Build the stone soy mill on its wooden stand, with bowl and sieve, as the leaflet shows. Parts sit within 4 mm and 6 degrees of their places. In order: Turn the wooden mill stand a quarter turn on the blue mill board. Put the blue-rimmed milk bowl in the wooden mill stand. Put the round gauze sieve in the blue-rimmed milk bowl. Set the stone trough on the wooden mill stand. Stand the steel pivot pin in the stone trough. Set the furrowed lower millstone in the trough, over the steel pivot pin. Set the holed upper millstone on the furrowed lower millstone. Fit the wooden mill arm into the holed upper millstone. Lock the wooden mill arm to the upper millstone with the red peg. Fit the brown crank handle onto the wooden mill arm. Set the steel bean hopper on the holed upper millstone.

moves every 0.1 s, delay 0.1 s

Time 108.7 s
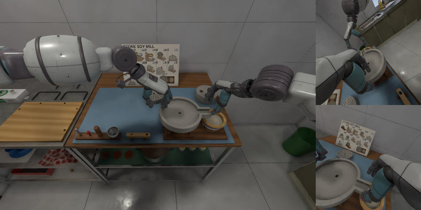C545 R565608360473596500495499600068t521514653i530602655m506602655e667545256 L496609357500600503400500500035t522470653i530414654m505414654e370538310 E500546

R542485501505483501500 L445508492501501498500e460508459
R544490500505482501500 L445510491501501499500e464508459
R544489501505482501500 L445507493501501499500e467506458
R541493501505483500500 L445508492501501499500e470505458
R535496501504485500500 L445509492501501499500e473505458
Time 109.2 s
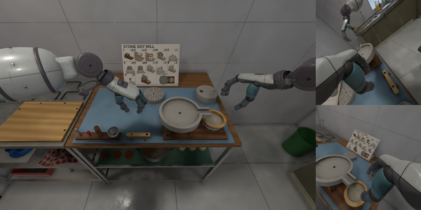C545 R586600360472596500466490594068t521514653i530602655m506602655e671541240 L468612352504600505400504502035t522470653i530414654m505414654e350542288 E500546

R522502500502491500500 L445509492501501498500e476503459
R510507500501496500500 L445508493501501498500
R503510500 L445509492501501499500
R501505500500499500500 L445508492501502499500
R501503500 L445508492501502499500e486498464
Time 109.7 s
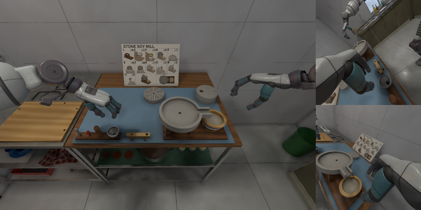C545 R597601360472596500453486587068t521514653i530602655m506602655e672541236 L439617348508599508400508504035t522470653i530414654m505414654e338544265 E500546

L445509492501501499500e488496466
L446508492501501499500
L446510492501501499500
L450510493501501499500
L457512493501501499500
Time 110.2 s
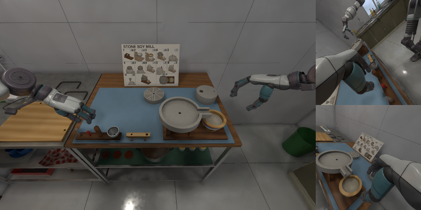C545 R597602360472596500452487587068t521514653i530602655m506602655e672541236 L411621344512599510401511507035t522470653i530414654m505414654e331544247 E500546

L473514496
L489514499
L498510500
L500506500
L500503500
